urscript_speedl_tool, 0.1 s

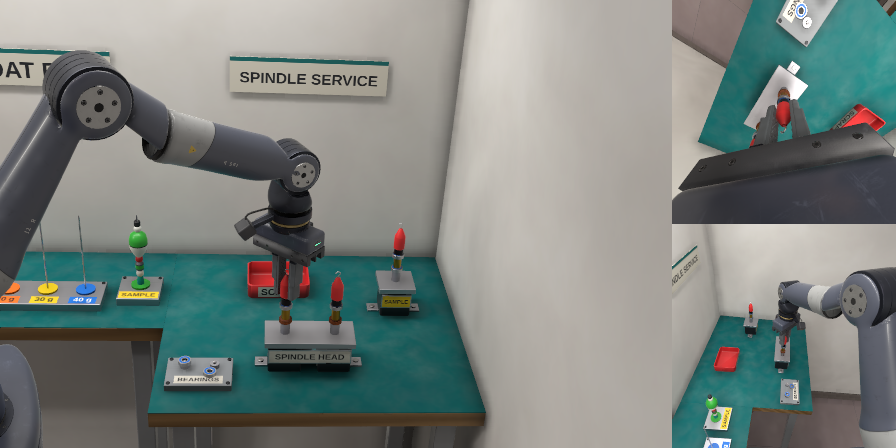R -38 769 1189, -1 100 -1, -81 0 58, 19. Base. Camera 921, 3 48 88, 100 -6 0

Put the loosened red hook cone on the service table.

speedl(in_tool([0.000, 0.000, -0.005, 0.00, 0.03, -1.96]), a=5)
rq_move(255)
set_base([0.000, 0.000, 0.00])
